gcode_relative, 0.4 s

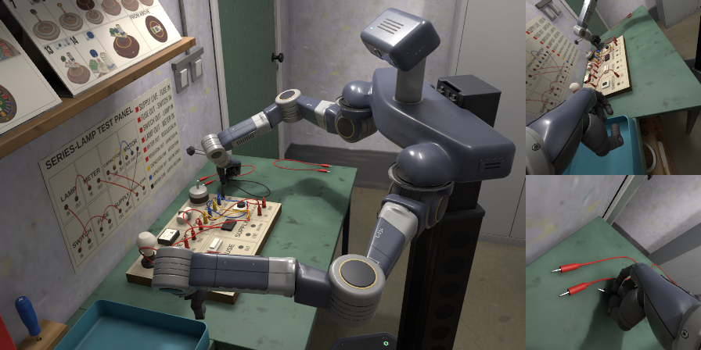R 476 -517 4, 0 0 -100, -42 -91 0, 0, tips 16 37 105, 20 57 107, 6 44 63, -10 42 57, -22 41 52. L 554 258 159, 0 0 -100, 8 100 0, 10, tips 18 -30 106, 18 -65 108, 6 -44 75, -10 -40 66, -21 -39 59. Base. Camera 475 968 874, -8 -86 -50, -99 12 -5

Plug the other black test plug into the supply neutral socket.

T1 G91 G1 X-4.1 Y20.6 Z65.9 A0.3 B0.8 C2.8 S0.2
T1 M100 (middle) 0.0 0.8 -0.9
T2 G91 G1 X0.0 Y0.0 Z0.0 A0.0 B0.0 C0.0 S9.9
